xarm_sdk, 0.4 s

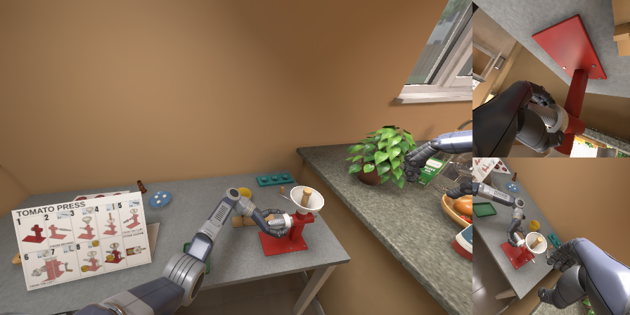R 404 -364 506, 0 0 -100, 76 65 0, 42, tips 15 18 124, 21 76 125, 4 75 126, -12 76 122, -28 78 109. L 552 -142 148, 22 -97 3, 69 18 71, 48, tips 14 -17 124, 22 -79 126, 4 -81 125, -13 -74 122, -28 -76 110. Base. Camera 123 7 722, 84 9 -54, 11 -99 0
right.set_servo_cartesian([403.6, -363.9, 505.6, 180.0, -0.1, 130.3])
right.set_gripper_position(374)
right.move_thumb(15.1, 18.1, 124.5)
right.move_index(20.7, 75.6, 125.3)
right.move_middle(3.5, 75.3, 125.7)
right.move_ring(-12.2, 76.0, 121.6)
right.move_little(-28.0, 77.7, 109.3)
left.set_servo_cartesian([552.0, -142.2, 148.0, 87.7, 45.1, 11.3])
left.set_gripper_position(423)
left.move_thumb(14.4, -17.0, 124.2)
left.move_index(21.6, -79.0, 125.6)
left.move_middle(3.5, -80.5, 125.1)
left.move_ring(-12.7, -74.1, 122.0)
left.move_little(-27.8, -76.1, 109.5)
base.move(0.0, 0.0, 0.0)

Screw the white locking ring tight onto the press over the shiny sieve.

right.set_servo_cartesian([403.7, -363.7, 505.7, 180.0, -0.1, 130.3])
right.move_thumb(15.2, 17.8, 124.4)
right.move_index(20.7, 76.3, 125.3)
right.move_middle(3.5, 75.8, 125.6)
right.move_ring(-12.1, 75.2, 121.3)
right.move_little(-27.9, 77.9, 109.3)
left.set_servo_cartesian([553.3, -148.4, 147.4, 87.7, 45.1, 11.4])
left.set_gripper_position(290)
left.move_thumb(14.4, -30.2, 122.2)
left.move_index(21.3, -71.4, 124.9)
left.move_middle(3.7, -73.8, 123.6)
left.move_ring(-12.7, -74.7, 122.0)
left.move_little(-27.8, -76.0, 109.5)
base.move(0.0, -0.1, 0.0)
